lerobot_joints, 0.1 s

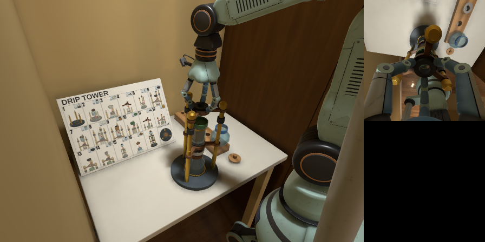R joints -2 -11 117 0 65 132, 321 9 312, 0 0 -100, -65 -76 0, 46, tips 0 -29 146, 27 15 146, -28 17 146. Torso joints 217. Base. Camera 15 539 659, 48 -67 -56, -80 -60 4
{"j1.pos": -1.8, "j2.pos": -11.5, "j3.pos": 116.5, "j4.pos": -0.5, "j5.pos": 65.0, "j6.pos": 132.3, "grip.pos": 32, "thumb_x.pos": 0.0, "thumb_y.pos": -29.5, "thumb_z.pos": 146.4, "index_x.pos": 26.8, "index_y.pos": 15.3, "index_z.pos": 146.2, "middle_x.pos": -28.4, "middle_y.pos": 16.7, "middle_z.pos": 146.2, "t1.pos": 217.2, "forward.pos": 0.0, "left.pos": 0.0, "turn_left.pos": 0.0}

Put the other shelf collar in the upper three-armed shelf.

{"j1.pos": 0.5, "j2.pos": -12.1, "j3.pos": 114.5, "j4.pos": 0.5, "j5.pos": 67.5, "j6.pos": 129.1, "grip.pos": 40, "thumb_x.pos": 0.0, "thumb_y.pos": -36.6, "thumb_z.pos": 146.5, "index_x.pos": 31.7, "index_y.pos": 18.2, "index_z.pos": 146.2, "middle_x.pos": -33.4, "middle_y.pos": 19.7, "middle_z.pos": 146.2, "t1.pos": 217.3, "forward.pos": 0.0, "left.pos": 0.0, "turn_left.pos": 0.0}
